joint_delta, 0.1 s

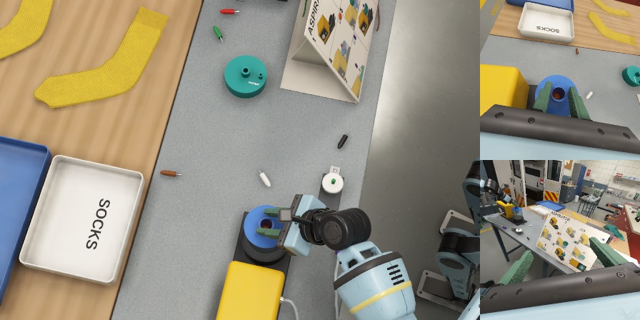R joints 31 51 65 143 -66 88 -20, 308 -340 374, 72 63 -29, 69 -61 39, 110. L joints 82 83 -55 124 -128 60 53, 532 415 170, 72 5 -70, 7 -100 0, 33. Torso joints 397. Base. Camera 381 831 1638, 16 -33 -93, -90 -43 -1

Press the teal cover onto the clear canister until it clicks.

L507507508510513510498500 B500500500
